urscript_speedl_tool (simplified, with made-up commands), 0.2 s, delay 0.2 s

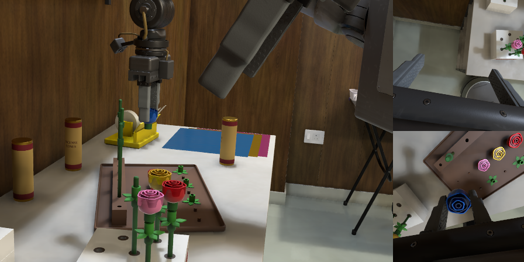R -86 220 1018, 0 100 0, 30 0 95, 35. L 34 43 385, -48 87 13, 26 0 96, 110. Base. Camera 451, 1 24 97, 100 -6 0

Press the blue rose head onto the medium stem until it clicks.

right: speedl(in_tool([-0.080, -0.222, -0.055, -0.02, 0.00, -0.03]), a=5)
right: rq_move(255)
left: speedl(in_tool([0.000, 0.000, 0.000, 0.00, 0.00, 0.00]), a=5)
left: rq_move(0)
set_base([0.000, 0.000, 0.00])
